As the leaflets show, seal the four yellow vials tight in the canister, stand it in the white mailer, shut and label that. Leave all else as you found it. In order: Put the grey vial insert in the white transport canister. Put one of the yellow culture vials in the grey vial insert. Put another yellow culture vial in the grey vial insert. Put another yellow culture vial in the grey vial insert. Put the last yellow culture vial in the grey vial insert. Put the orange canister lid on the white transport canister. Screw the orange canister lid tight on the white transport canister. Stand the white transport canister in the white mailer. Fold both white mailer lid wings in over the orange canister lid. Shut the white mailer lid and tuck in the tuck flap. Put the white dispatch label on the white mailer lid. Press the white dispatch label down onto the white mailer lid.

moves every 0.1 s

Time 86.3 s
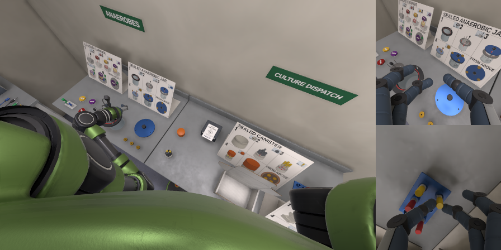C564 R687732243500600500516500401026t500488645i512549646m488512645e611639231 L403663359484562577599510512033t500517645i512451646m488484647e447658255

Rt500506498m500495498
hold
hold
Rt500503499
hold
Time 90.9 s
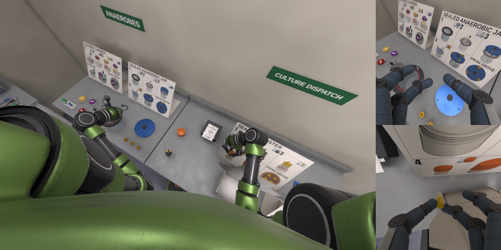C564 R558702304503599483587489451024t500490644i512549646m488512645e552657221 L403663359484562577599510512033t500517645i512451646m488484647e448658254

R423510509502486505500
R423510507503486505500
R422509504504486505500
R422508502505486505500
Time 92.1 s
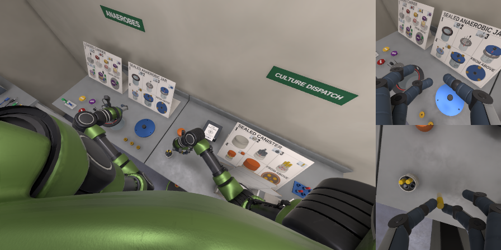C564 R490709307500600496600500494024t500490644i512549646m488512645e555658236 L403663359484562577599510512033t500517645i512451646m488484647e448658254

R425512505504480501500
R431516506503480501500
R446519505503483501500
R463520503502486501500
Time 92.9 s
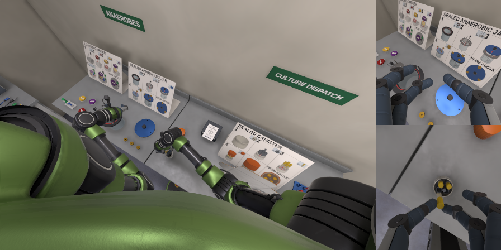C564 R464717309500600500597500522024t500490644i512549646m488512645e540655251 L403663359484562577599510512033t500517645i512451646m488484647e449658254

hold
hold
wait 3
R502499499
hold
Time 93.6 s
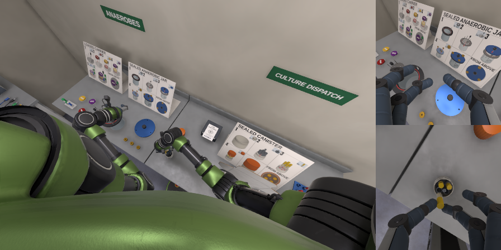C564 R463717310500600500597500522024t500490644i512549646m488512645e540655251 L403663359484562577599510512033t500517645i512451646m488484647e448658254

hold
hold
R501508498501500499500
R500516497501500498500
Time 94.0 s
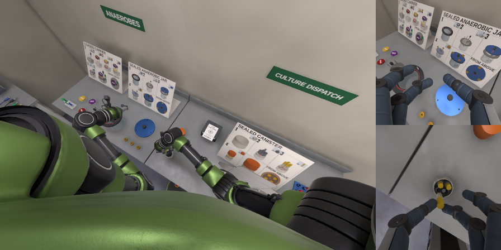C564 R464718310500600500598500522024t500490644i512549646m488512645e540655251 L403663359484562577599510512033t500517645i512451646m488484647e448658254

R500523497501500497500
R500524498
R500523498501500499500
R501521498
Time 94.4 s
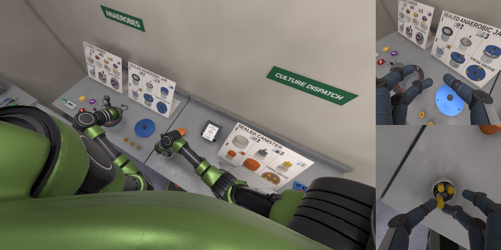C564 R464726309503600501597497522024t500490644i512549646m488512645e539655252 L403663359484562577599510512033t500517645i512451646m488484647e449658254

R501519498
R501517499
R501512499
R501507499
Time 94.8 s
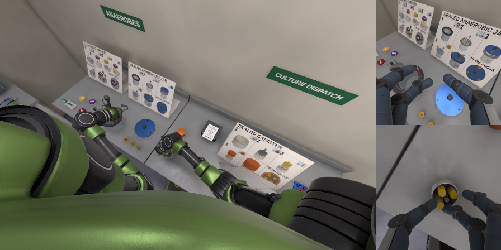C564 R464731309503600501597497522024t500490644i512549646m488512645e539655252 L403663359484562577599510512033t500517645i512451646m488484647e448658254

hold
hold
hold
Rt500497499m500502499
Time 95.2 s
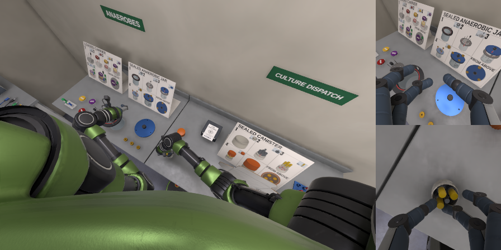C564 R464731309502600501597497522024t500490644i512549646m488512645e539655252 L403663359484562577599510512033t500517645i512451646m488484647e448658254

hold
hold
Rt500496500m500503500
Rt500497501m500504501
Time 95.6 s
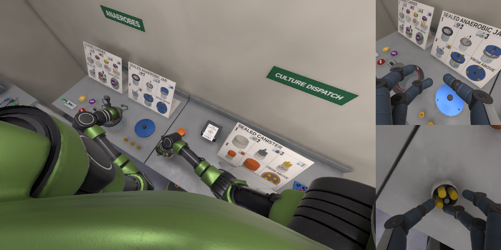C564 R464731309502600501597497522030t500486644i512549646m488515644e539655252 L403663359484562577599510512033t500517645i512451646m488484647e448658254

Rt500497501m500501501
Rt500498502m500499501
hold
Rm500499501
Rm500500501
Rm500501501
Rm500501501
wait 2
R501487499
R504475499499502500500
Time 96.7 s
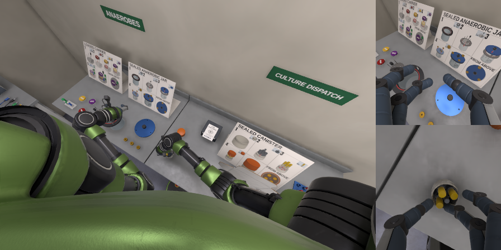C564 R464731309502600501597497522033t500483646i512549646m488516647e539655252 L403663359484562577599510512033t500517645i512451646m488484647e448658254

R520467497498507497500
R539467495495513495500
R557473493493517493500
R568479493492519492500
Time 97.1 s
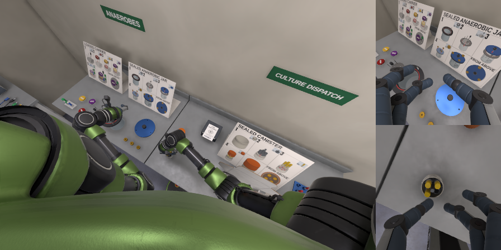C564 R472721308506600497599494512033t500483646i512549646m488516647e544656248 L403663359484562577599510512033t500517645i512451646m488484647e449658254

R574484494492519492500
R576486496493520492500
R576486497493520494500
R576485497494520494500
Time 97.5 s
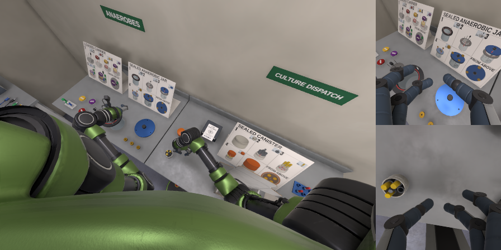C564 R492717307511599488599488495033t500483646i512549646m488516647e552658240 L403663359484562577599510512033t500517645i512451646m488484647e448658254

R576485498494520495500
R576484498495521496500
R576484498495521497500
R576484497496521497500
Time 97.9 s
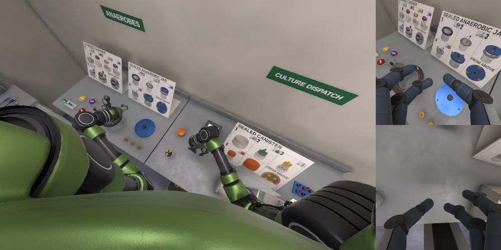C564 R518712306511597479594483472033t500483646i512549646m488516647e557658232 L403663359484562577599510512033t500517645i512451646m488484647e448658254

R577484495497521497500
R577484494497522497500
R576484492498522498500
R576484490499522498500
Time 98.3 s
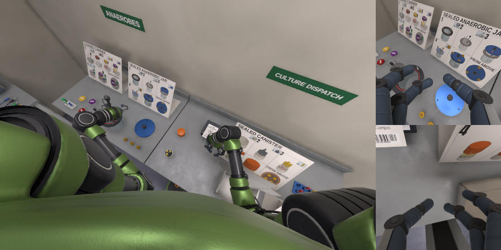C564 R541707305507596473585480452033t500483646i512549646m488516647e556657225 L403663359484562577599510512033t500517645i512451646m488484647e448658254

R576485488500522498500
R576486486500522499500
R576488482501522499500
R575489479502521499500
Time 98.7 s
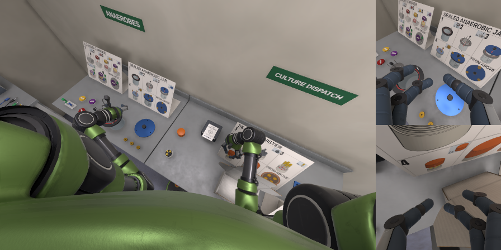C564 R563702301501596472571480433033t500483646i512549646m488516647e552657223 L403663359484562577599510512033t500517645i512451646m488484647e448658254

R574490474504521499500
R573491471505521500500
R571493467506521500500
R570495463506520500500
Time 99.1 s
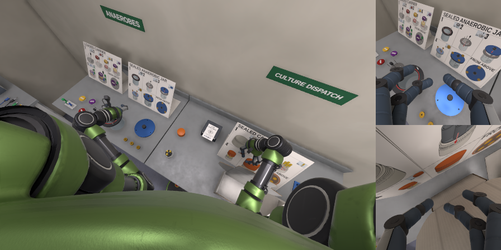C564 R585699293494597477555484418033t500483646i512549646m488516647e547657224 L403663359484562577599510512033t500517645i512451646m488484647e448658254

R569497460507520500500
R568498458507519500500
R567500457508519499500
R567502456508518499500
